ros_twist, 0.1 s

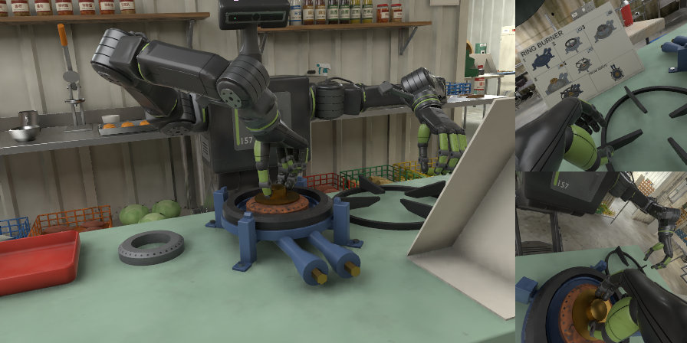R 462 -100 94, -1 -1 -100, -58 82 -1, 40, tips 15 20 124, 24 74 125, 6 74 125, -10 41 66, -21 39 59. L 429 274 75, 15 -22 -97, -99 0 -15, 32, tips 15 -23 124, 21 -71 125, 4 -70 125, -12 -71 121, -27 -73 110. Base. Camera 1195 -368 325, -92 29 -25, 31 95 -5

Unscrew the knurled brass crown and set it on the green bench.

right_twist: {linear: {x: 0.005, y: -0.002, z: -0.001}, angular: {x: -0.01, y: -0.04, z: -2.19}}
right_gripper: {position: 0.030}
right_thumb: {thumb_x: 0.000, thumb_y: 0.000, thumb_z: 0.000}
right_index: {index_x: 0.000, index_y: 0.000, index_z: 0.000}
right_middle: {middle_x: 0.000, middle_y: 0.000, middle_z: 0.000}
right_ring: {ring_x: 0.000, ring_y: 0.000, ring_z: 0.000}
right_little: {little_x: 0.000, little_y: 0.000, little_z: 0.000}
left_twist: {linear: {x: 0.000, y: 0.000, z: 0.000}, angular: {x: 0.00, y: 0.00, z: 0.00}}
left_gripper: {position: 0.032}
left_thumb: {thumb_x: 0.000, thumb_y: 0.000, thumb_z: 0.000}
left_index: {index_x: 0.000, index_y: 0.000, index_z: 0.000}
left_middle: {middle_x: 0.000, middle_y: 0.000, middle_z: 0.000}
left_ring: {ring_x: 0.000, ring_y: 0.000, ring_z: 0.000}
left_little: {little_x: 0.000, little_y: 0.000, little_z: 0.000}
cmd_vel: {linear: {x: 0.000, y: 0.000}, angular: {z: 0.00}}
